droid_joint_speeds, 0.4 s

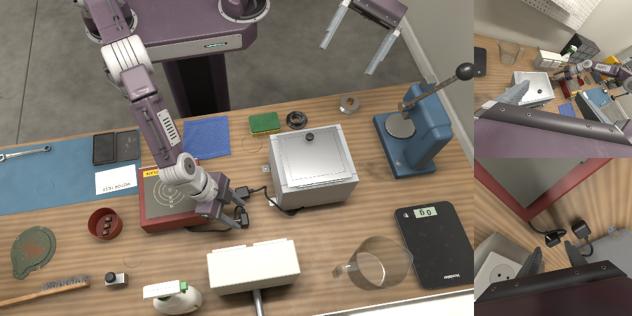R joints -17 78 51 37 37 102, 588 77 73, 18 44 -88, -93 37 -1, 55. L joints 66 26 101 51 84 73, 368 379 382, 59 -59 -56, -47 -81 35, 110. Torso joints 805. Camera 898 77 1016, -45 2 -89, 15 99 -5

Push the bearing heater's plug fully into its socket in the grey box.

[0.05, 0.48, -0.76, 0.01, 0.38, -0.46, 0.53, 0.00, 0.00, 0.00, 0.00, 0.00, 0.00, 0.00, 0.000]
